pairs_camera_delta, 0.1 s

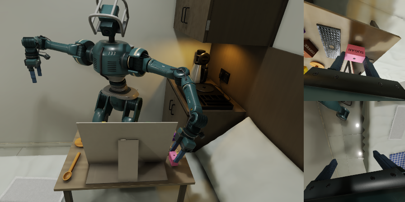R -709 -147 1153, -7 89 45, 25 45 -86, 110. L 106 253 871, -45 82 35, 19 47 -86, 54. Base. Camera 1494, 7 -89 -45

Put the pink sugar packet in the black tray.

R: position x=+0 y=+0 z=+0 rotation rx=+0.0 ry=+0.1 rz=-0.1 | L: position x=+2 y=-43 z=-20 rotation rx=+0.1 ry=+0.0 rz=+0.0 grip=-1 | base forward=+0 left=+0 turn_left=+0.0
